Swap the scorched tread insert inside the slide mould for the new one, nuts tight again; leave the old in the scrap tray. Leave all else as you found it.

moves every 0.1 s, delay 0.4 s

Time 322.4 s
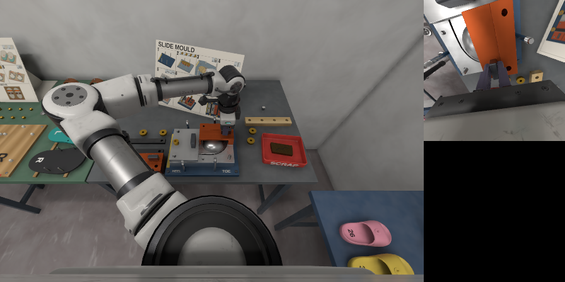C555 R515631347500600500502500600016e436559304 E500554

R500500499
hold
hold
hold
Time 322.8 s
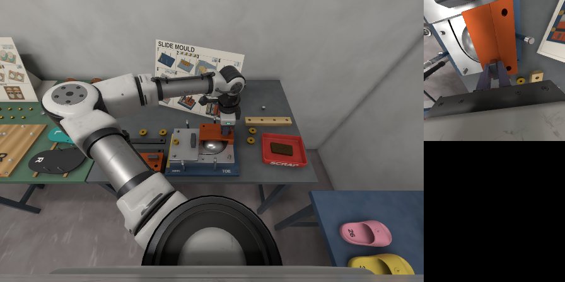C555 R515631347500600500502500600016e436558303 E500554

hold
hold
hold
R500489500
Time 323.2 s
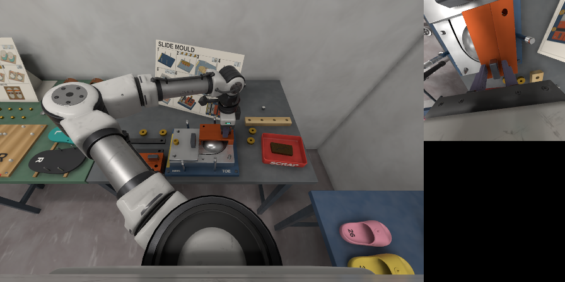C555 R515631347500600500502500600033e436558304 E500554

R499478500
R491476497
R480482494e487489482
R463492489e477494469
R449501485e469500457
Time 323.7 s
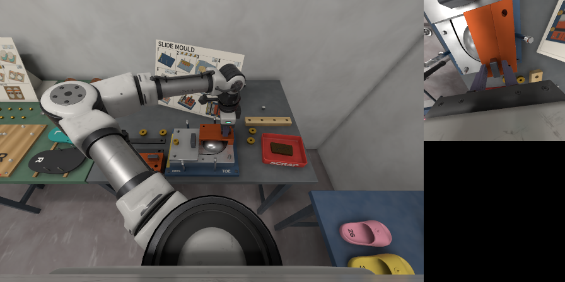C555 R515626347500600500502500600033e436557303 E500554

R439506481e466505447
R436506481e469504443
R436506480
R436506480
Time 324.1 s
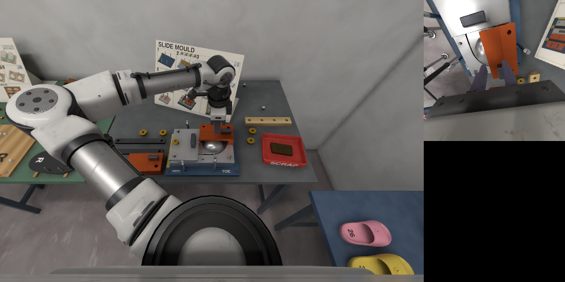C555 R501622343500600500502500600033e426554291 E500554

R436506481e484505444
R437506481e489504447
R442506482499500501500e493504455
R449506484e496506463
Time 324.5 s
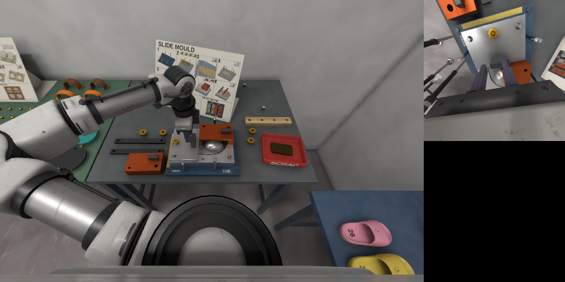C555 R474625335500600501502499600033e414558266 E500554

R463508489e498505475
R477512493e499506486
R489513497
R496512499
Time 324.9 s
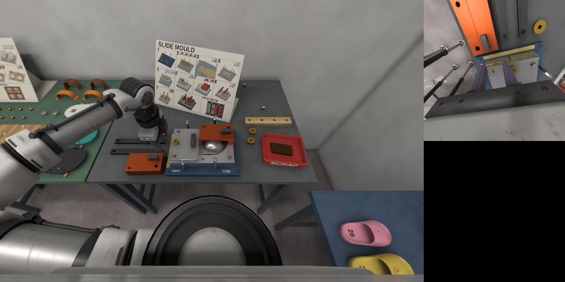C555 R450628328500600500502500600033e411560247 E500554

R500507500
R501504500
R500502500
hold
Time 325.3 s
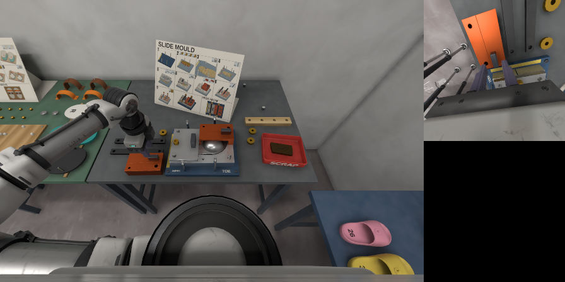C555 R443632327500600500502500600033e410562243 E500554

hold
hold
R500507500500499500500
R500516500500498500500
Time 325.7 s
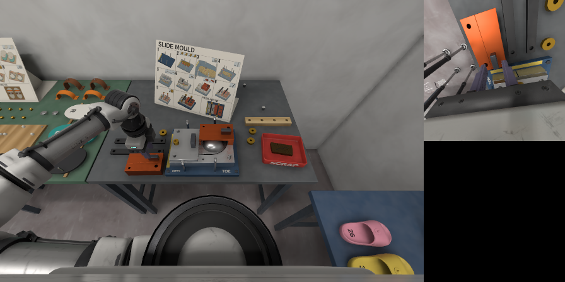C555 R443634327500600500502500600033e410563243 E500554

R500522500
R500523500500499500500
R500518500e499508501
R500512499e500502501
R499505500
